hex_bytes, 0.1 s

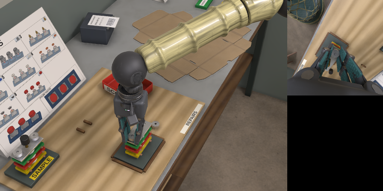R -39 852 771, 0 100 0, -98 0 21, 22. Camera 1774, -1 68 74, 100 1 0

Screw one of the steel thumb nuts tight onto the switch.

7FD807802801803825E6D
